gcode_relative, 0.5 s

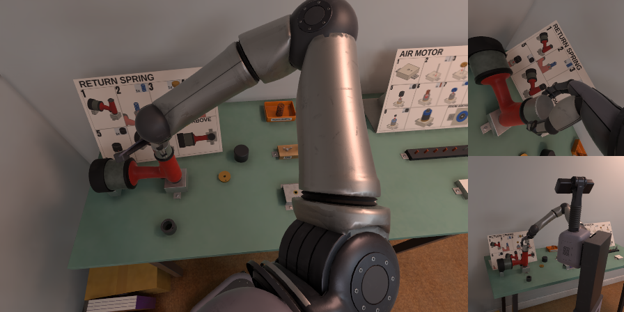R 507 -104 221, -2 0 -100, 98 -18 -2, 54, tips 12 6 105, 20 72 106, 5 72 106, -8 34 55. Base. Head -37 57. Camera 107 -44 715, 44 -33 -84, -60 -80 0

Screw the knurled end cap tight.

G91 G1 X-0.2 Y-0.2 Z0.2 A0.0 B-0.1 C17.0 S38.1
M100 (thumb) 0.6 3.9 0.0
M100 (index) -0.4 -4.7 -0.4
M100 (middle) 0.0 -6.0 0.1
